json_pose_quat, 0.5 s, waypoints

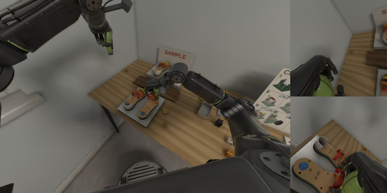R 457 -128 109, 0 0 -100, 71 71 0, 30, tips 15 15 124, 16 75 125, 6 45 62, -10 43 56, -22 42 51. L 571 47 332, 0 0 -100, -100 0 0, 16, tips 17 -25 106, 17 -69 107, 6 -44 74, -10 -40 66, -21 -39 59. Base. Head -11 49. Camera 100 -16 535, 64 -13 -75, -20 -98 0
{"right": {"position": [0.457, -0.128, 0.109], "rotation": [0.002, 0.382, 0.924, -0.001], "gripper": 0.030, "thumb": [0.015, 0.015, 0.124], "index": [0.016, 0.075, 0.125], "middle": [0.006, 0.045, 0.062], "ring": [-0.010, 0.043, 0.056], "little": [-0.022, 0.042, 0.051]}, "left": {"position": [0.571, 0.047, 0.332], "rotation": [0.001, -0.706, 0.708, 0.002], "gripper": 0.016, "thumb": [0.017, -0.025, 0.106], "index": [0.017, -0.069, 0.107], "middle": [0.006, -0.044, 0.074], "ring": [-0.010, -0.040, 0.066], "little": [-0.021, -0.039, 0.059]}, "base": [0.000, 0.000, 0.000], "head": [-0.198, 0.851]}

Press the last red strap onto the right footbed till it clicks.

{"right": {"position": [0.455, -0.122, 0.076], "rotation": [0.000, 0.382, 0.924, -0.001], "gripper": 0.015, "thumb": [0.018, 0.045, 0.117], "index": [0.019, 0.046, 0.117], "ring": [-0.010, 0.042, 0.056], "little": [-0.021, 0.041, 0.051]}, "left": {"position": [0.571, 0.046, 0.331], "thumb": [0.016, -0.025, 0.106], "middle": [0.006, -0.043, 0.075], "little": [-0.021, -0.039, 0.060]}}
